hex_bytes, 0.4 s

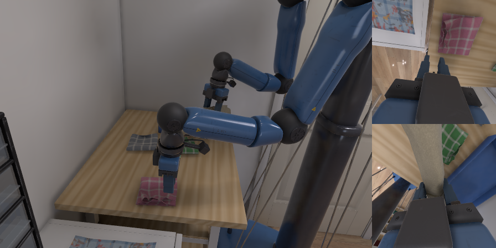R 133 417 964, -11 99 -2, -72 -6 69, 43. L -18 472 558, 0 100 9, 9 -9 99, 24. Base. Camera 583, 3 44 90, 100 -6 0

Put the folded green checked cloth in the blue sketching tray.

7529847FE7EB7F3A1E961800800800800800800BD8800800800
